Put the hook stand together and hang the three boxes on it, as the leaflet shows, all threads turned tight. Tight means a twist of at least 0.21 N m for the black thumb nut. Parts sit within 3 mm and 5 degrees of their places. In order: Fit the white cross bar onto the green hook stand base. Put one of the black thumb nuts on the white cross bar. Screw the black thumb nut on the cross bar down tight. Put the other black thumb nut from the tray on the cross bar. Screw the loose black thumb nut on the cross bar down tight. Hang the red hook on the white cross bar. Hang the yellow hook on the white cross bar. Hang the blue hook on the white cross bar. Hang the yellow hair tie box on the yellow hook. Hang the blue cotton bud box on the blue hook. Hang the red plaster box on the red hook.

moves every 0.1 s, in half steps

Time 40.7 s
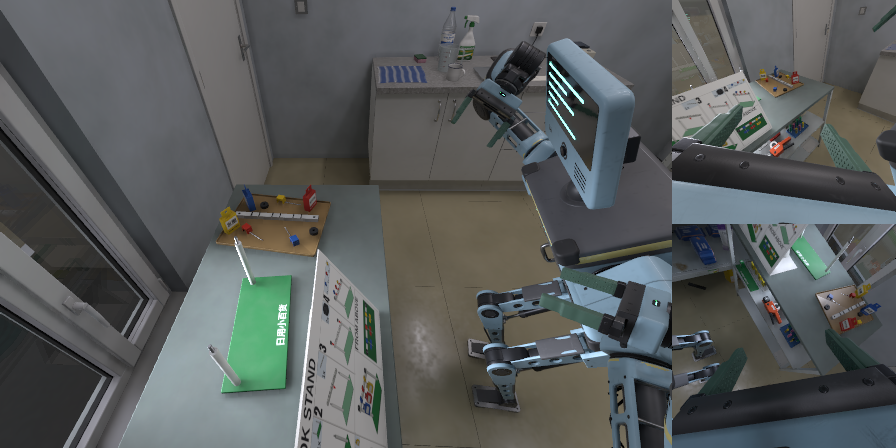C546 R590608441446573459416458535110e635618520 L587609321431529567573530562110e614661249

hold
L511506497506506497500
L528516495513514496500
L550526491524524493500
L567532489533532491500
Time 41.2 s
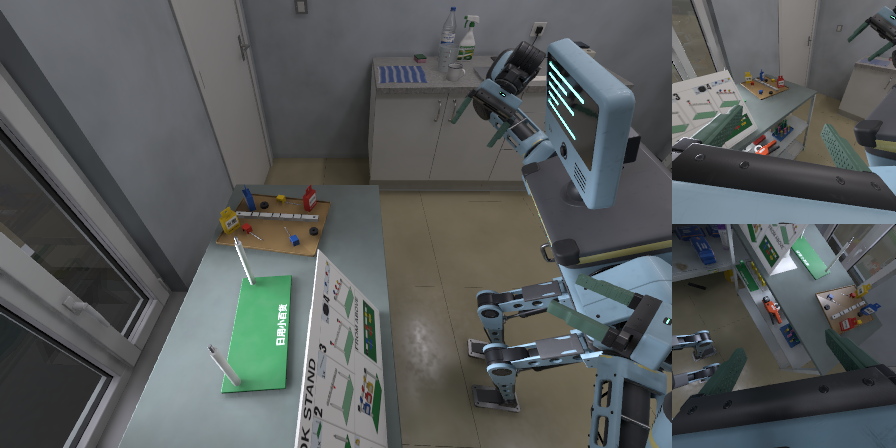C546 R590608441446573459416458535110e635618520 L593612320439523576579522557110e610671254

L575536486537536490500
L575536486536536491500
L550524491523524492500
L518510496507510496500
L503502500
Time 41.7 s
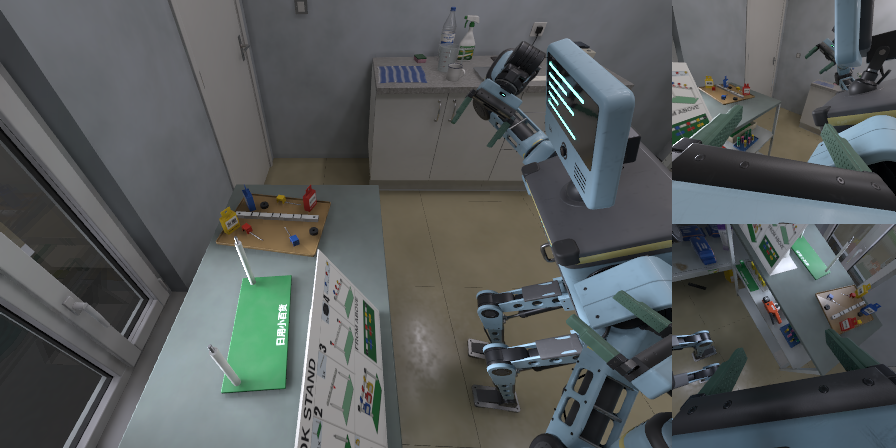C546 R590608441446573459416458535110e635618520 L608619317461505592592504539110e605690269

hold
hold
L491510503500504492500
L477528505500508480500
L463550510498512466500
L456570517498518455500e553558524
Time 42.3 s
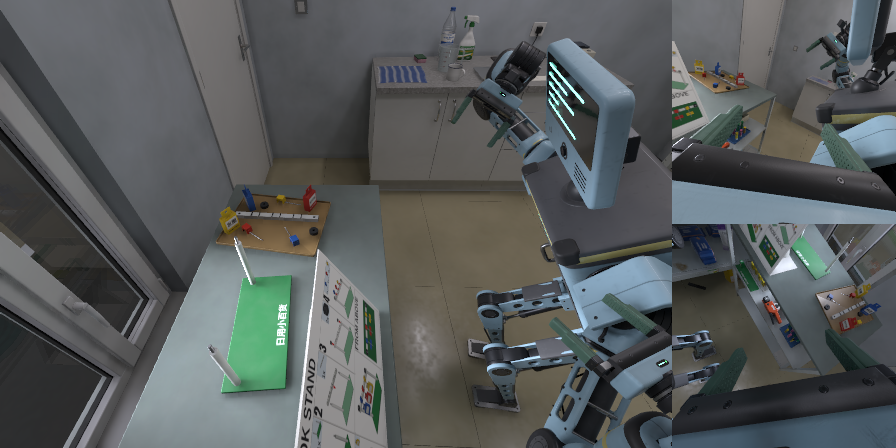C546 R590608441446573459416458535110e635618520 L604624318466510593594495535110e607695272

L460582522498520449500e585562513
L467588523500520448500e587554513
L475592529501522446500e587542511
L484592535503522448500e585534510
L493590537503520448500
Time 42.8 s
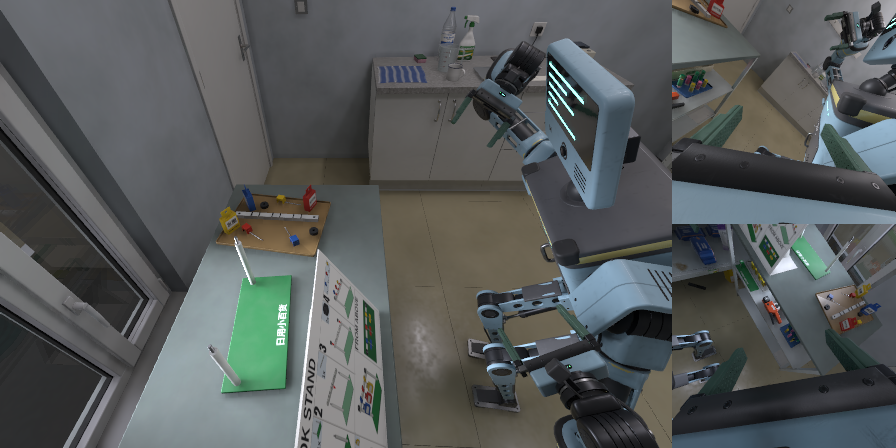C546 R590608441446574459416458535110e635618520 L594650326497520598583446514110e630709276

L503588541504520446500
L510586546505520448500e573514507
L517582550507518449500e573506505
L524578551507518446500e563512520
L530572557507516446500
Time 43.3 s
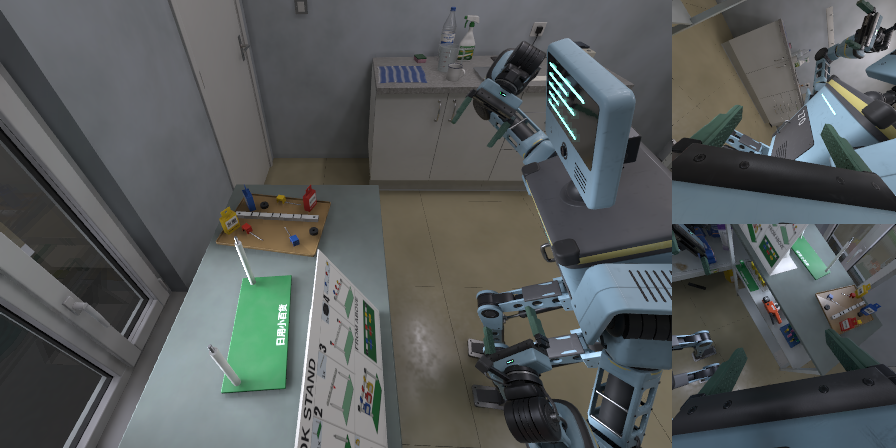C546 R590608441446574459416458535110e635618520 L598674339524508597546411496110e648714282

L534566562507516446500
L540562565508514445500
L541556569507512446500
L541548572504510446500e553508541
L541544575503508445500e553506544
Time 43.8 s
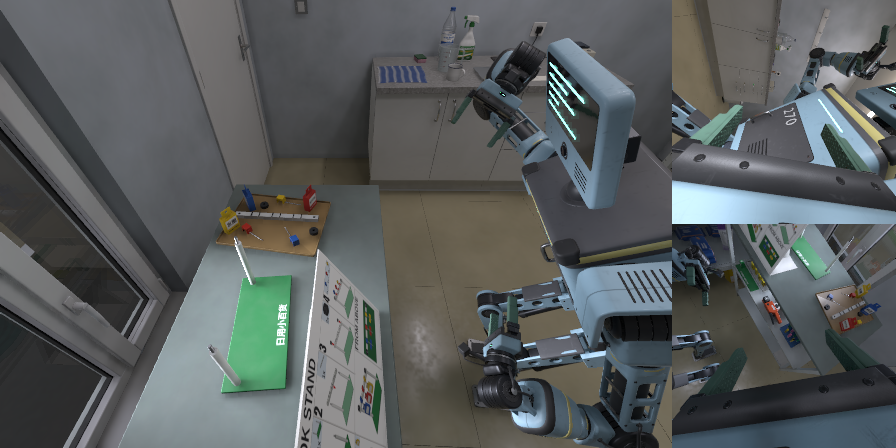C546 R590608441446574459416458535110e635618520 L608689356535488593500401487110e663717292

L541540577501508443500
L532530569500506450500
L523522553498502463500
L513512531498500480500
hold
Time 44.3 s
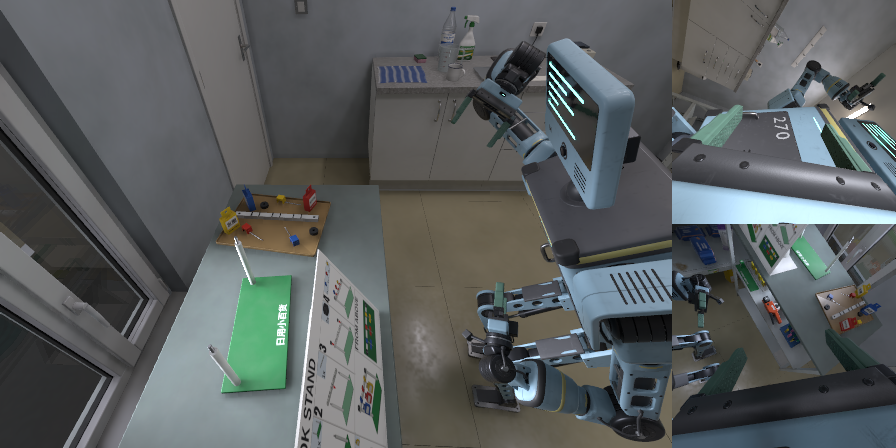C546 R590608441446574459416458535110e635618520 L617698374530472591457411487110e674717300

L500500500499500499500
hold
hold
R500496500 L500496500
R500486500e486496494 L500488500e489484477
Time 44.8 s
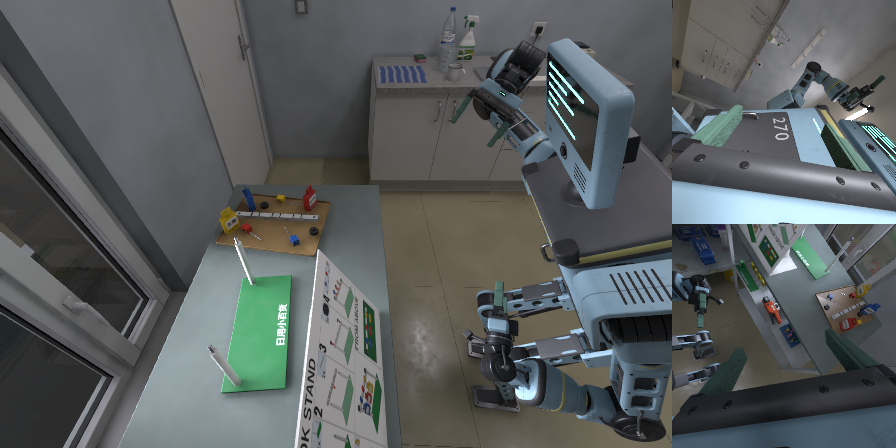C546 R590607441446573459416458535110e635618520 L617698375530472591456411488110e674716299

R503472500e480488491 L499474499e484468460
R501462499e482478490 L499462499e481458460
R500454500e483470488 L500454500501500501500e481456463
R500450500e485466487 L500450500e481454466
R500456500e492466491 L500456500e486456474
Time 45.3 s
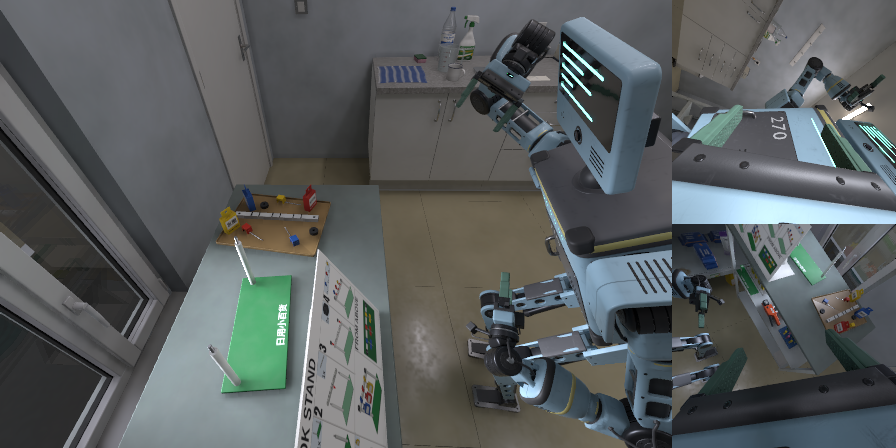C546 R590595441446573459416458535110e630611517 L617686375530472591456411487110e669706289

R500460500501500501500e496468496 L500460500e489458480
R501460501e497466494 L500462500e491458481
R501460499e497466494 L500460500e489458483
R501462499e499466496 L500462500e490458484
R500460500e500466497 L500460500e489458486
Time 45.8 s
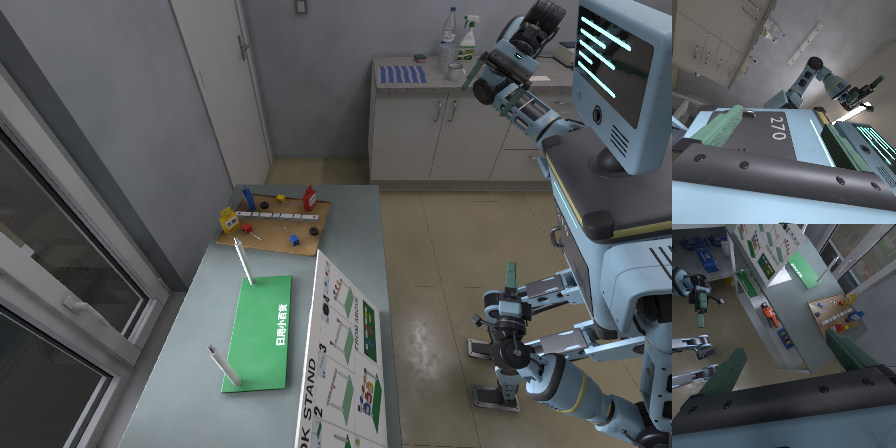C546 R591584441446573459416457535110e629602515 L617675375530472591456411487110e666694284

R500460500e502466496 L500460500e489458486
R500464500e503468497 L500464500e490458487
R500464500e502468496 L500464500e490456487
R500460500e503466497 L500462500e489454486
R500462500e504466496 L500462500e489454486
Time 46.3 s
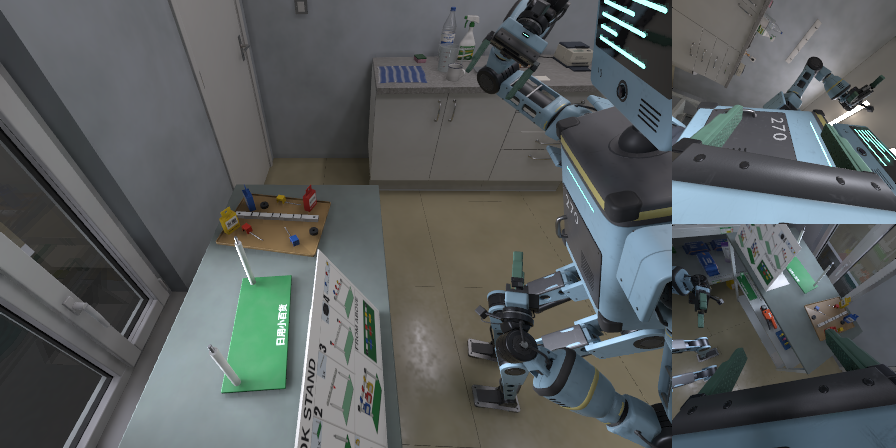C546 R591573441446573459416457535110e629592514 L617664375530472591457411487110e663682280

R499466501e504468496 L500464500e489452483
R497472500e507474499 L500472500e490450484
R496486501499500499500e507484499 L501484499e492456486
R496498501e501498499 L501496499499500499500e492474486
R496504501
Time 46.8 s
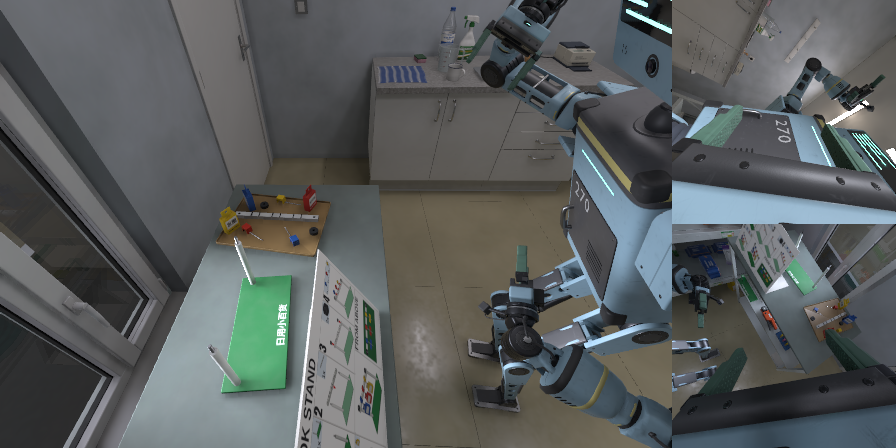C546 R590569442446574459416458535110e631587514 L617659374530473591456411488110e661671276

hold
hold
hold
B500500501
B503500505
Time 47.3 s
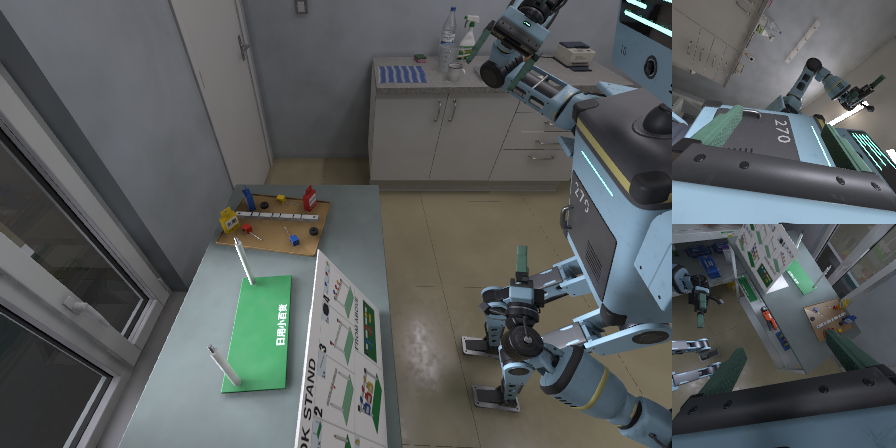C546 R590568441446573458416458535110e630587513 L617659374530473591456411488110e661671275

B508500514
B513499524
B518499533
B523500542
L499500501 B527500550
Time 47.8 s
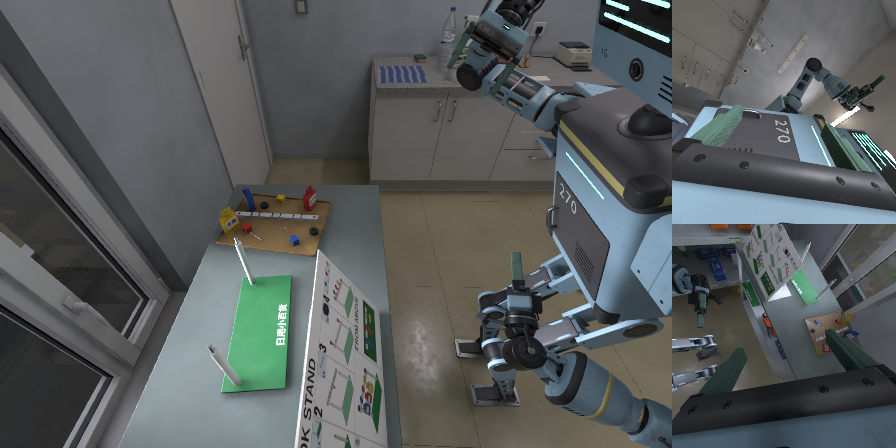C546 R574568432451573452413458524110e609587509 L609659369519473594458411483110e664671276

B531500557
B534500563
B537500569
B540500573
B542501576
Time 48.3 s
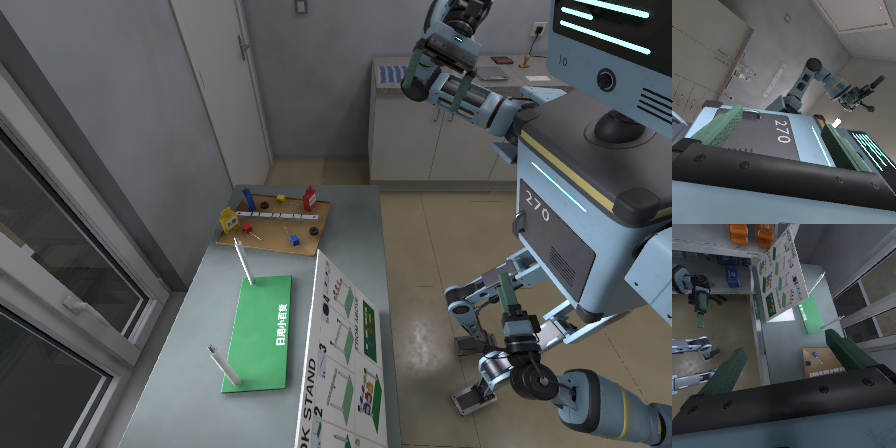C546 R545568407465573441409458501110e561587491 L595659354494473596464411473110e671671278

B543501579
R500500497 B543501580
B543501579
B542501579
B541500577
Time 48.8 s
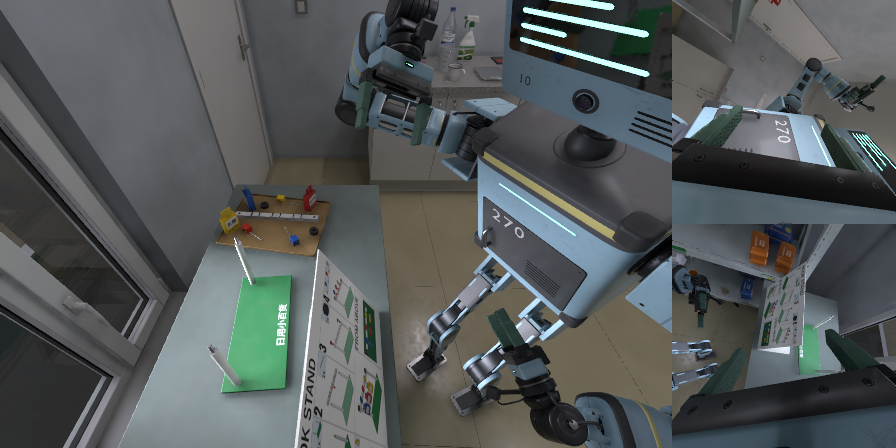C546 R522568371483573434412458476110e510587453 L584659335468473591473411464110e679671283

B540500573
B537500567
B534500564
B531500557
B527500549
